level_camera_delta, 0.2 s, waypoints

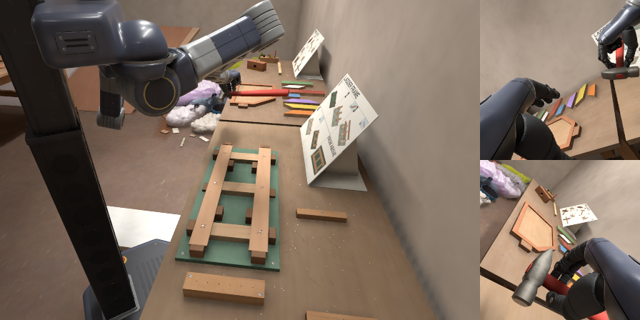R -26 399 1113, 27 90 33, 20 -39 90, 14, tips 17 32 124, 24 61 125, 7 61 125, -10 43 56, -22 42 51. L -242 360 1230, 59 80 8, -79 60 -11, 96, tips 15 12 123, 21 -105 125, 4 -107 125, -13 -107 121, -28 -104 102. Base. Camera 573, 2 55 84, 100 -3 0

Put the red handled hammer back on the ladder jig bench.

R502515502493500506486t501513496i499495498m500496498r500500500l500500500 L500500500t500500500i500500500m500500500r500500500l500500500 B500500500
